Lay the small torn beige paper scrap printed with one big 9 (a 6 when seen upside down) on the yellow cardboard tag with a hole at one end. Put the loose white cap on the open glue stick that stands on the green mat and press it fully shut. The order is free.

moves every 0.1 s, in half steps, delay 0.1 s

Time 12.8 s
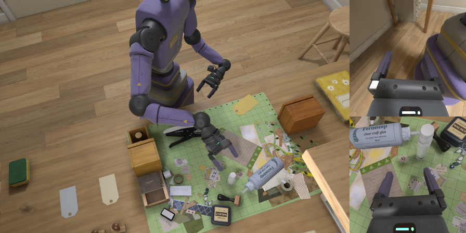C558 R533741348550563441424500435068e456704393 L516792463437530428431522569068e506744518

R501498503
R502498501498498499460 L499498502
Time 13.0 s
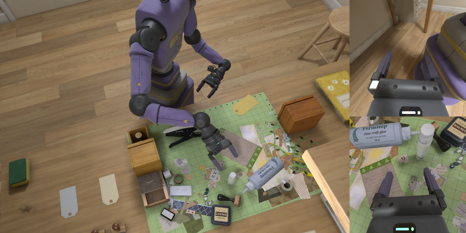C558 R533741348550563441424500435068e456704393 L516792463437530428431522569068e506744518

R506500497498496499460
R516506490500490500460
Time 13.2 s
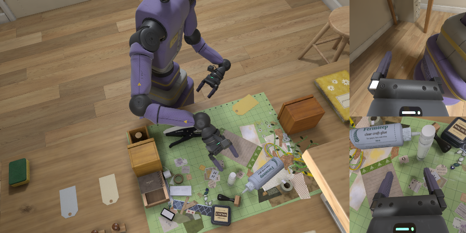C558 R534741348551563441425500434056e457705393 L516792463437530428431522569068e506744518

R526508484500484500466
R530510482500482500500
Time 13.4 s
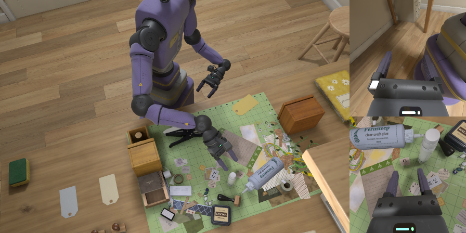C558 R536742346553563444428500431034e458705393 L516792463437530428431522569068e506744518

R530510482500482500500
R529510484498484499500
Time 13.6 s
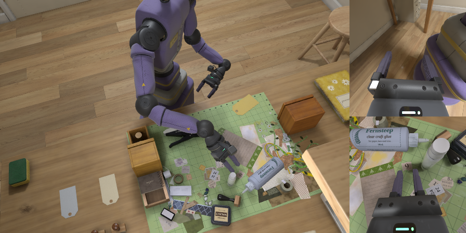C558 R540744344557563448432500426022e461706393 L516792463437530428431522569068e506744518

R523514487498488499500
R514516491498492499500
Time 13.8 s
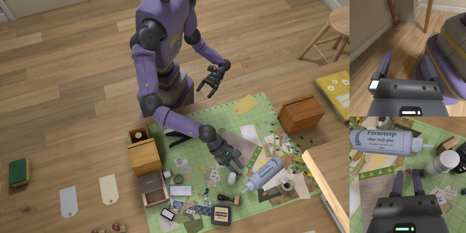C558 R543745341560563451437500423022e466706393 L516792463437530428431522569068e506744518

R506516497
R502514501500500500500
